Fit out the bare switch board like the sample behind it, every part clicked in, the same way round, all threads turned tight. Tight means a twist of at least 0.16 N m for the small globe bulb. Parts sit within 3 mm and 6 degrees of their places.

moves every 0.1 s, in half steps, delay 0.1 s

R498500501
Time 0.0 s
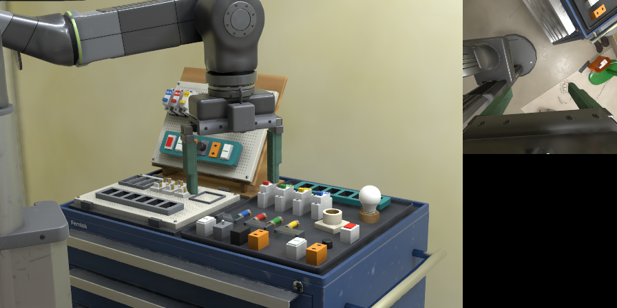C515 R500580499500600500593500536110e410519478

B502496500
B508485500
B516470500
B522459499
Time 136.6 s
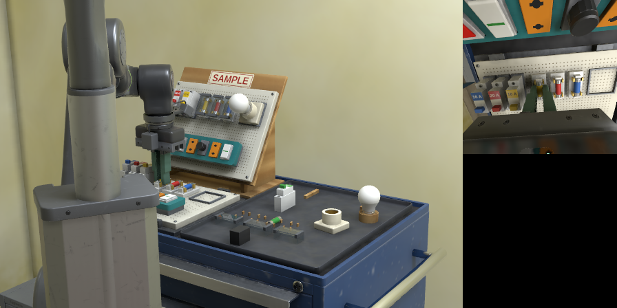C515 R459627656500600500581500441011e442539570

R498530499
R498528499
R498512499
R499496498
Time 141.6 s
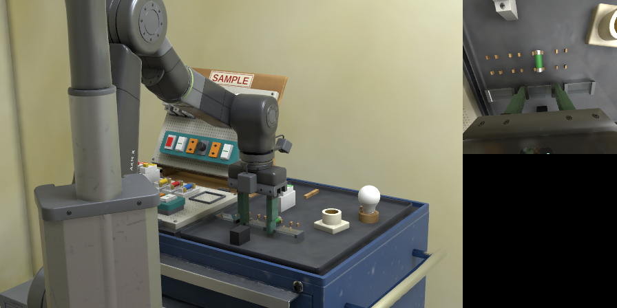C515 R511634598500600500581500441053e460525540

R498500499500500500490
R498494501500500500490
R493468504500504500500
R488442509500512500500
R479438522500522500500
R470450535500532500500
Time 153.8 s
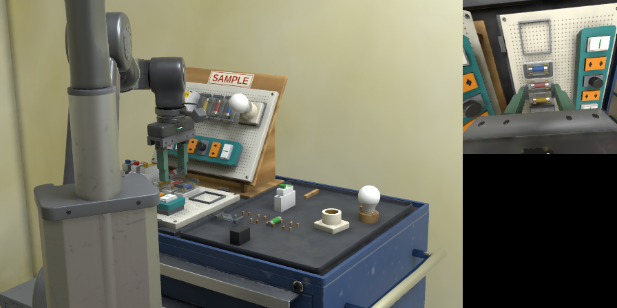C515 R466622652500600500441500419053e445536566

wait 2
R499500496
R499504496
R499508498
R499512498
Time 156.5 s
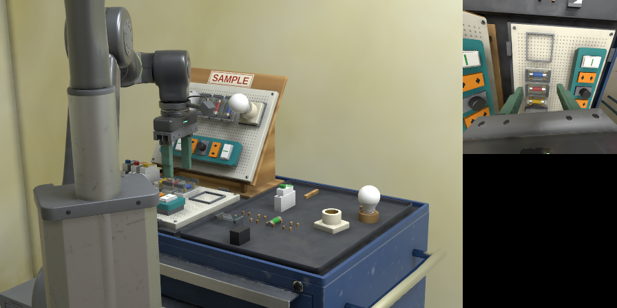C515 R469618647500600500456500410065e446533562

R523498463500464500500
R523502463500464500500
R523504465500466500500
R523506465500466500500
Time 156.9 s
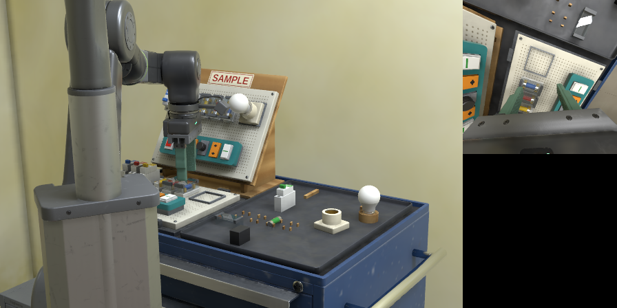C515 R475618639500600500483500402065e447530556

R523508463500464500500
R523508463500464500500
R523508465500464500500
R523510465499464498500
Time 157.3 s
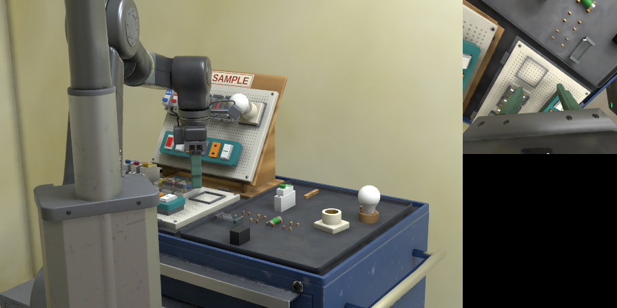C515 R480620632499600500510500401065e449528551

R523510463499464498500
R523510463500464500500
R523510465500466500500
R523510465500466500500
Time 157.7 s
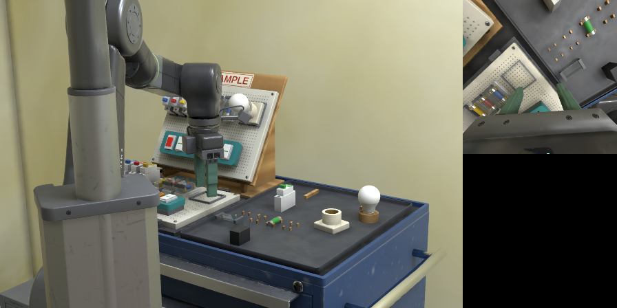C515 R486622624500600500537500407065e451526547

R521510463500464500500
R523510465500464500500
R523512465500464500500
R523512465499464498500
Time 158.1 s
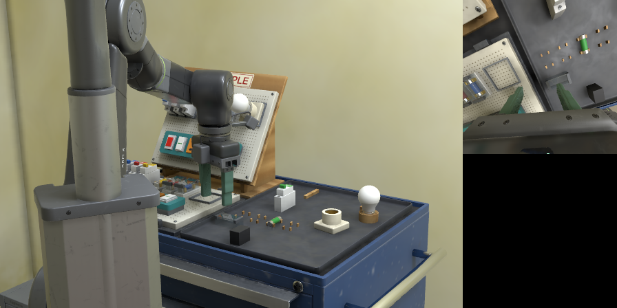C515 R491625616499600500561500421065e452525544

R522510465499466498500
R520508468500470500500
R515506477500478500500
R505502488500490500500
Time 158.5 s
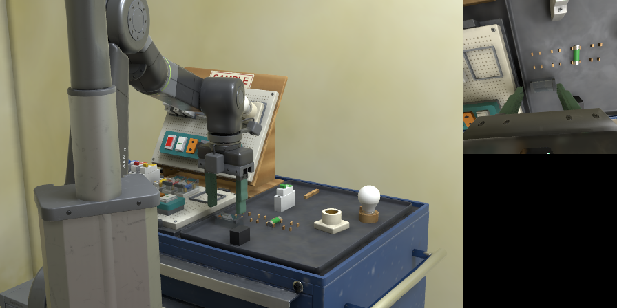C515 R496628609500600500579500439065e454524541

hold
hold
hold
R499510498
R499520498
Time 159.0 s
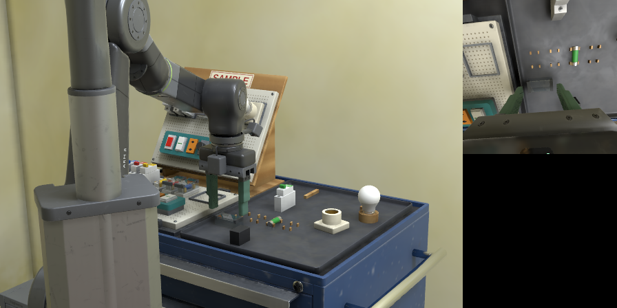C515 R497628609500600500580500441065e454524540

R499518498
R498512499
R498506499
hold
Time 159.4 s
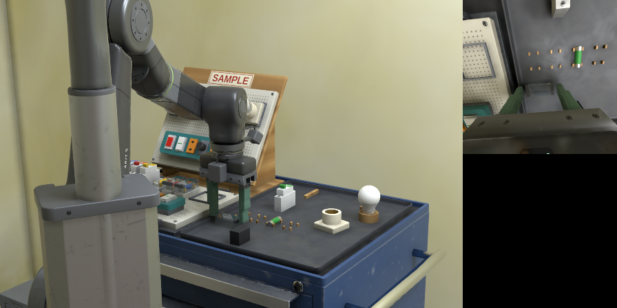C515 R497632609500600500580500440065e455525542

hold
R499498496500500500460
R499498496500500500460
R498498499499500498460
hold
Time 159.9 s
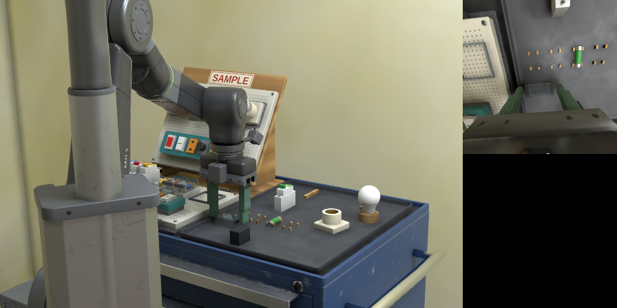C515 R497632609500600500580500440065e455525542

R498500499502500499460
R499500498502500499490
R498494499500500500490
R493470506500506500490
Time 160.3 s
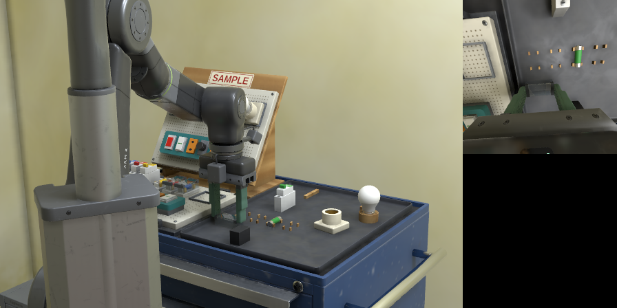C515 R497632609500600500580500440053e454525542

R486446516500516500500
R476448525500526500500
R470460535500534500500
R467472540500538500500
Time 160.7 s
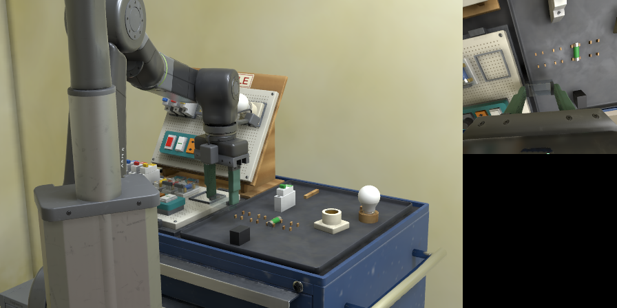C515 R493622613500600500570500429053e452524540

R467480540501538502500
R467484538501538502500
R465486539502538499500
R467488538502536499500
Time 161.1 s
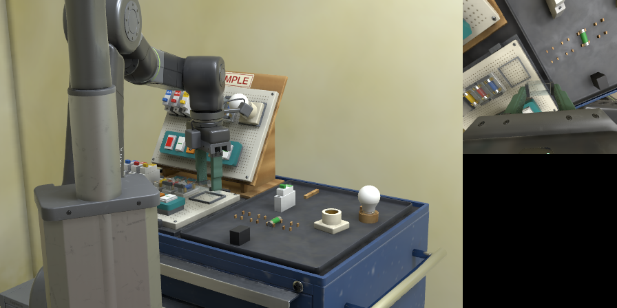C515 R486618622500600500546500411053e451525544

R467490538500536500500
R467492540500538500500
R467492538500538500500
R467492538501538502500
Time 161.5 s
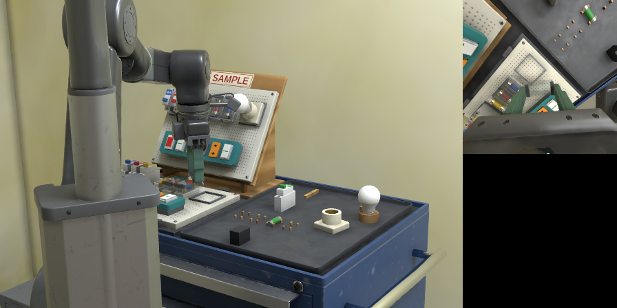C515 R479616632500600500519500402053e449527549

R467492538502538501500
R467492538502538499500
R467492538500538500500
R467494538500538500500
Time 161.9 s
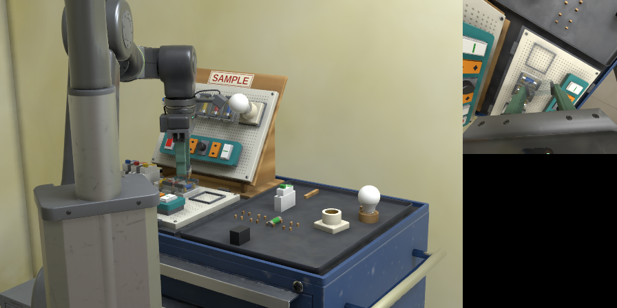C515 R472614641500600500489500401053e447529555

R469496538500538500500
R468496536502536499500
R467500538502536499500
R467508538500538500500
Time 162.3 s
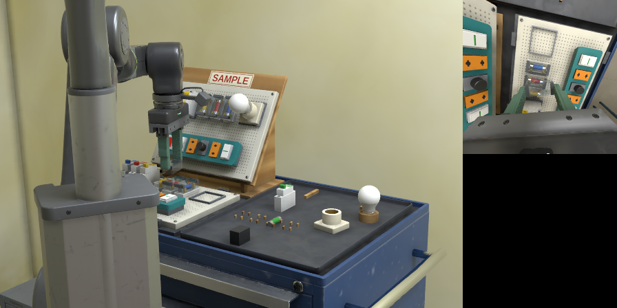C515 R464614650500600500461500408053e444533561

R470516535500536500500
R479524522502524501500
R488528509502512501500
R496518501
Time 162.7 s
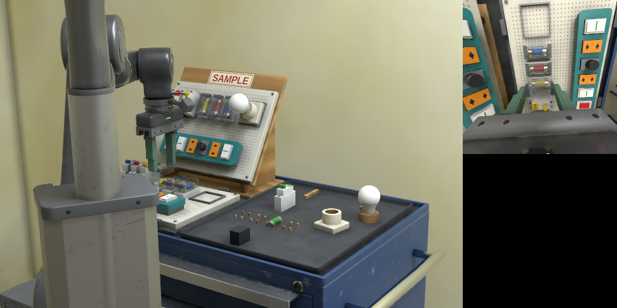C515 R459619657500600500442500419053e442537568

hold
hold
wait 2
R499502498
R498506499
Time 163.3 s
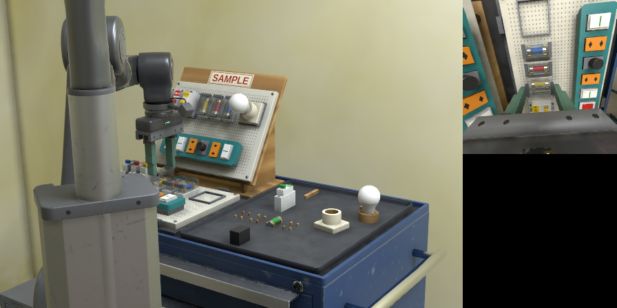C515 R459620657500600501441500419053e442537569

R498510499500502500500
R499512496
R499518496
R499522498
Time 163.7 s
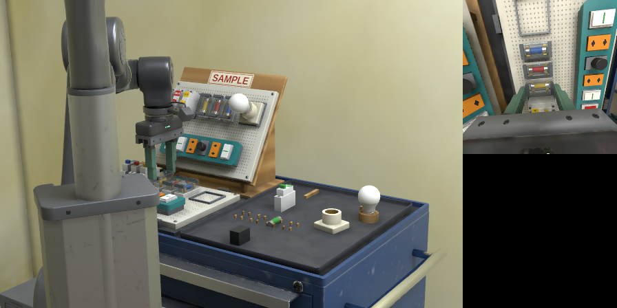C515 R459623657500600500440500420053e442538569

R499524498
R499532498
R499534498
R499528498
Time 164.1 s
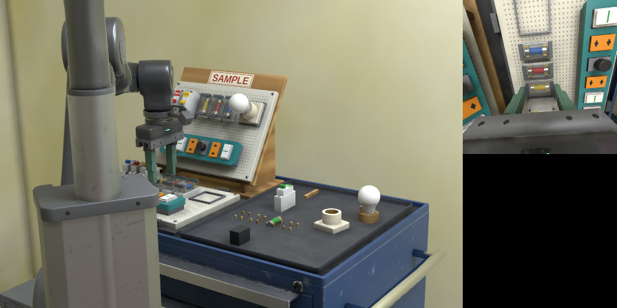C515 R459624657500600501440501420053e442538570

R499514498
R499498498
R499494498
hold
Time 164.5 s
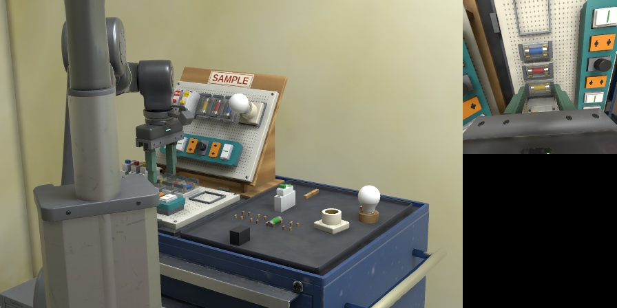C515 R459624657500600501440501420053e442538569

hold
R499494498498500499512
hold
hold
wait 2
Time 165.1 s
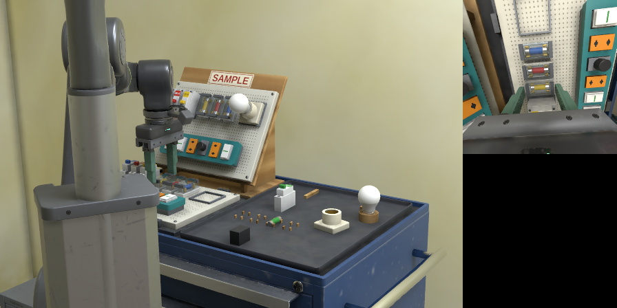C515 R459624657500600501440501420065e442538570

hold
R506486492500496500500
R521462484500490500500
R543454469500480500500
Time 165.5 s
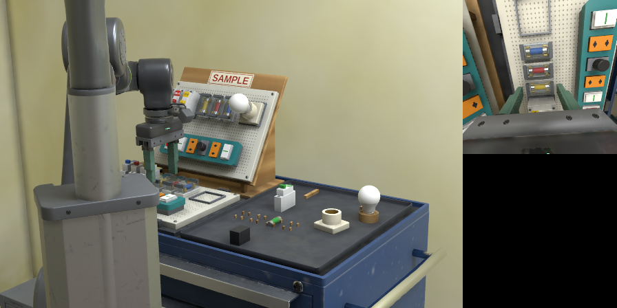C515 R459623657500600500441500419065e442538569

R566468455500470500500
R581486447500464500500
R586498443500462500500
R586502443500462500500
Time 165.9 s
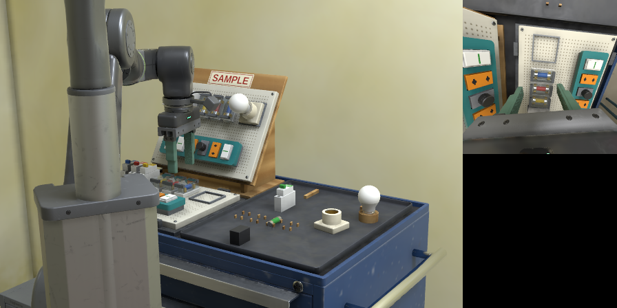C515 R473616648500600500460500408065e447533562

R584502444500462500500
R582502444499462498500
R584502444499462498500
R584502444500462500500
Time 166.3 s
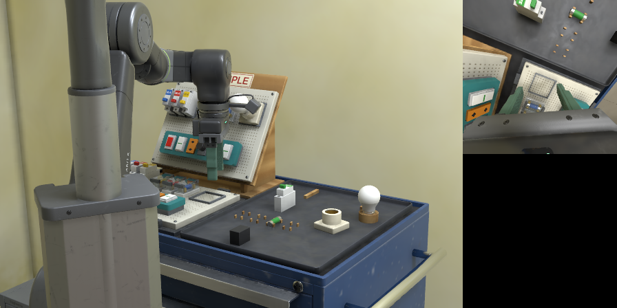C515 R492617636500600500488500401065e454531556

R584502444500462500500
R584502444499462498500
R584504444499462498500
R584504444499462498500
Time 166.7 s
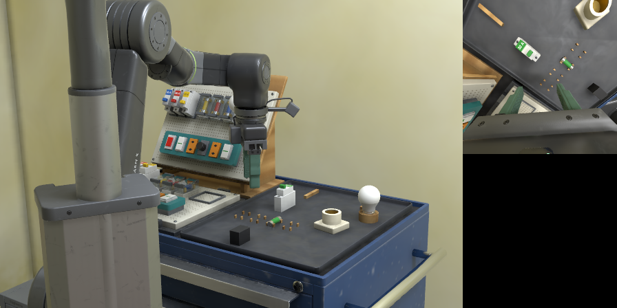C515 R512618624500600500518500402065e461530552

R584502444500462500500
R582502444500462500500
R582502444499462498500
R577504450499464498500
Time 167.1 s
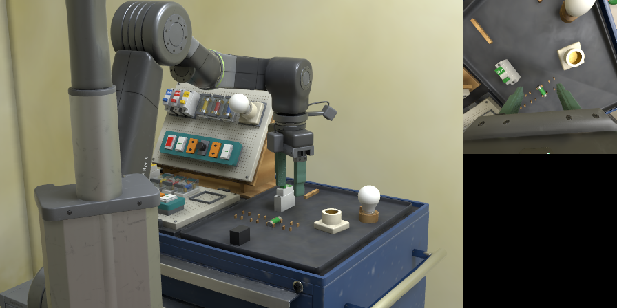C515 R531619612499600500545501411065e469531549

R567508457499470498500
R551514465499476498500
R531518477500484500500
R515518488500492500500
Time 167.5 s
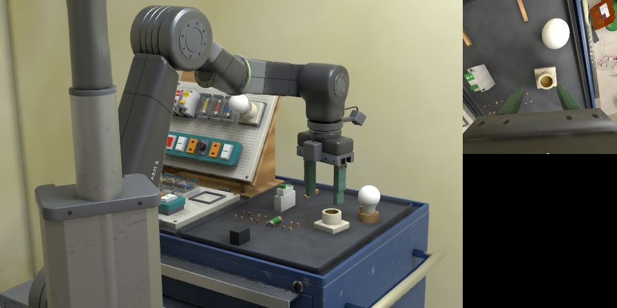C515 R546621602500600500565500424065e477533548

hold
R499500498
hold
hold
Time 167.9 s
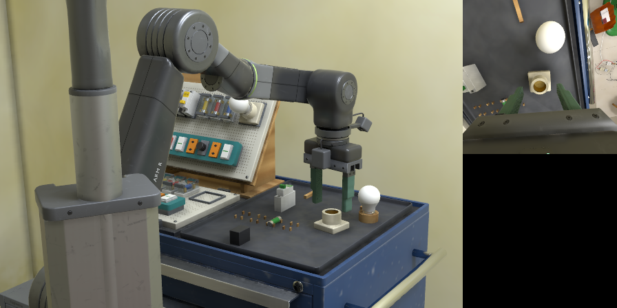C515 R548624601500600500568500427065e479533548

R498520499500500500487
R498540499
R498540499
R498526499
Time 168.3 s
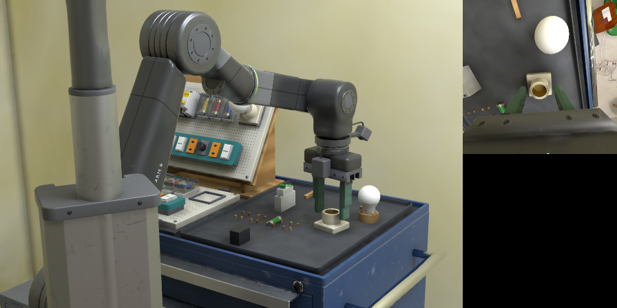C515 R548629601500600500568500427052e480534549

R498512499
hold
hold
R498498501500500500460
R498498501500500500460
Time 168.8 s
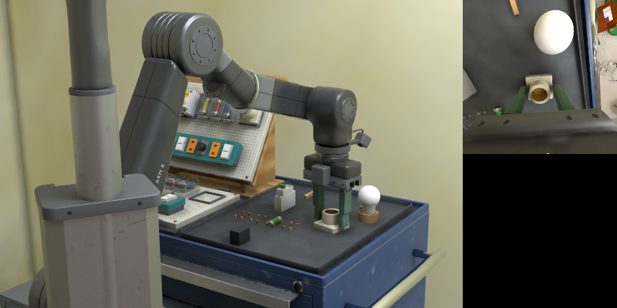C515 R548632601500600500568500427052e480535550

R498498499499500498460
hold
R499498498500500500460
R499500498500500500490
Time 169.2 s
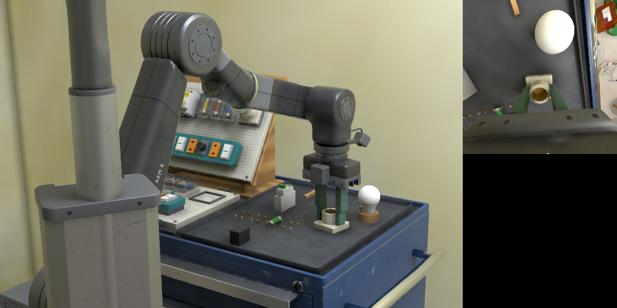C515 R548632601500600500568500427037e480535550

R492486502500500500490
R477460506500498500490
R453450517500496500500
R423462529500494500500
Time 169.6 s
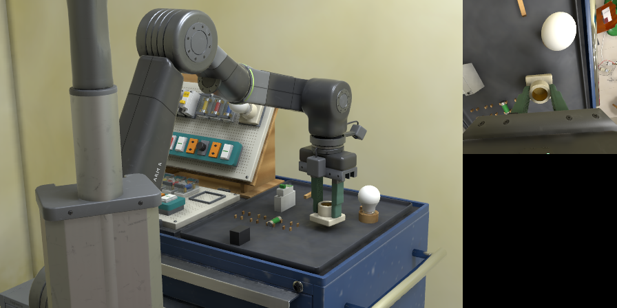C515 R545626602500600500569500427037e478534549

R404478537500492500500
R398486538500492500500
R400492542501492502500
R401494546501492502500
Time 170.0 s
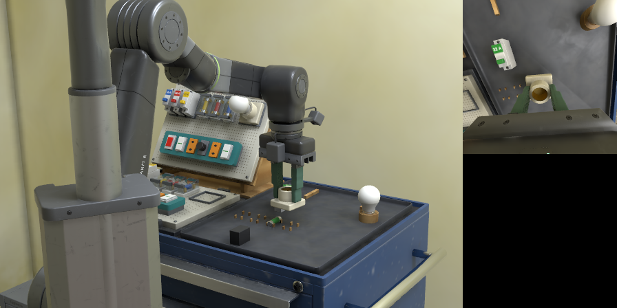C515 R524622610501600500573499431037e467529547

R404494549500492500500
R407494553500492500500
R410494558501492502500
R414494565501490502500
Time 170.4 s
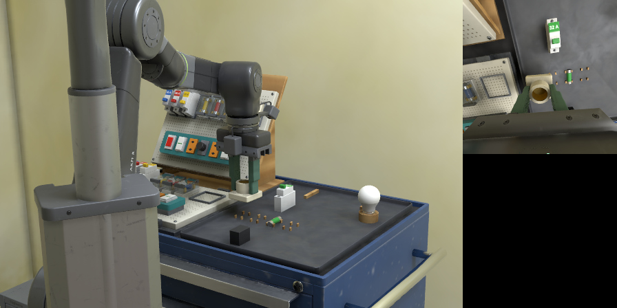C515 R503621622501600499577499436037e458528549

R424496562500492500500
R436500553502494499500
R454508537
R473518522501498502500
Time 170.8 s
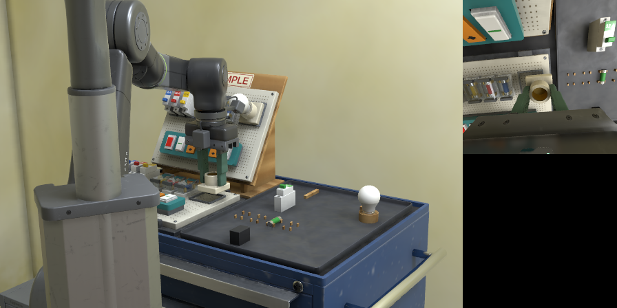C515 R489621634501600499580499440037e453530555

R486518510501498502500
R494508502
hold
R499498496
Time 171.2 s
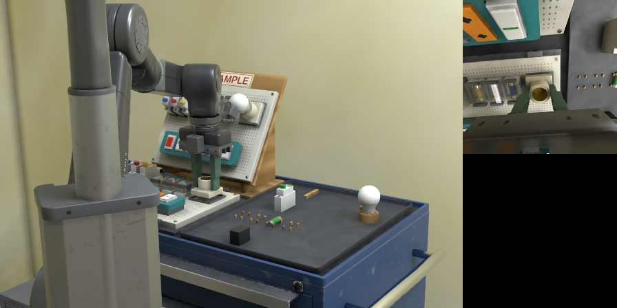C515 R485624638500600500581500441037e452532558

hold
R499500496
R498502494
R498506494
R499510496
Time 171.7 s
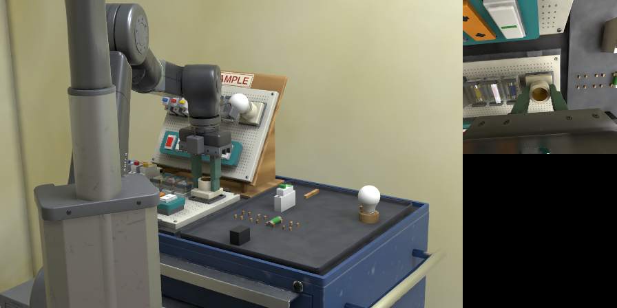C515 R485625637500600500581500441037e452531558

R499514498
R499516498
R499522498
R499530498
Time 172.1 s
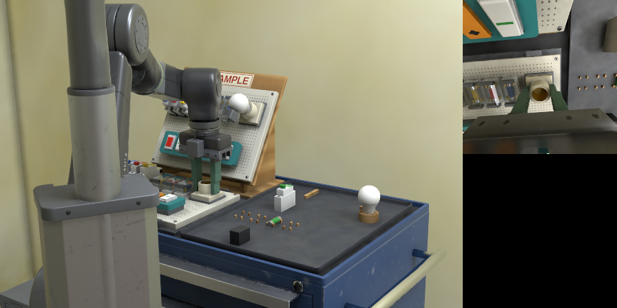C515 R485626637500600500581500441037e452532559

R499534498
hold
R498522499
R498504499
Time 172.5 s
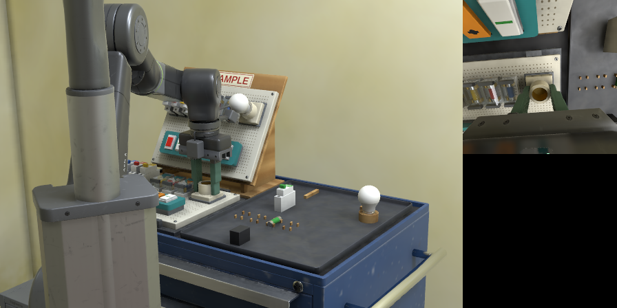C515 R485627637500600501581500441037e452532559

R499496498
R499494498
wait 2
R499494498498500501519
hold
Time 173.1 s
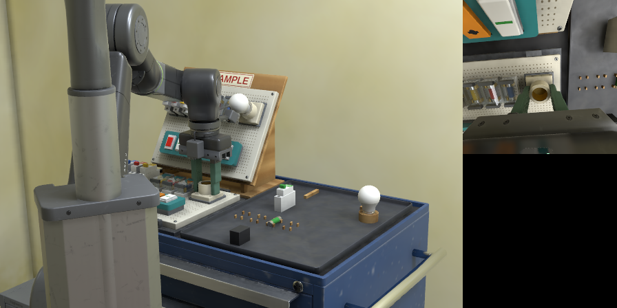C515 R485627637500600500581500441037e452532558

hold
hold
hold
hold
R501482496
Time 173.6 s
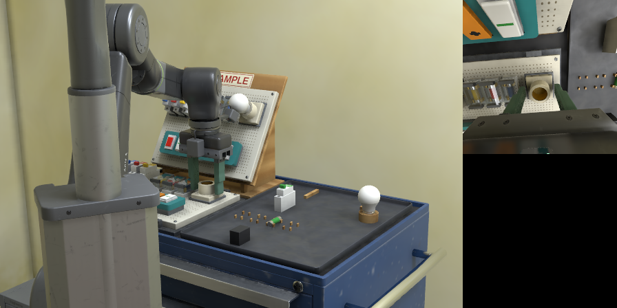C515 R485626637500600500581500441056e452532558

R505454495500498500500
R524438489500488500500
R554442479500474500500
R576458473500468500500
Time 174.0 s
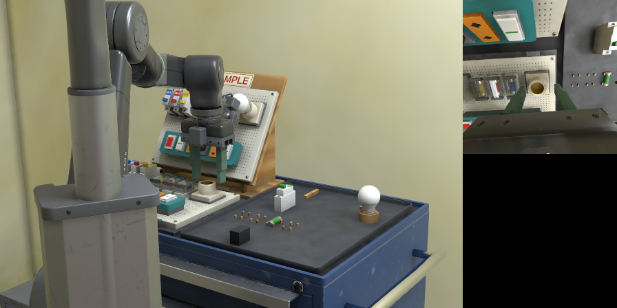C515 R488618637500600500583500445056e452530556

R579474472500464500500
R580486474500464500500
R579492472499464498500
R579494472499462498500
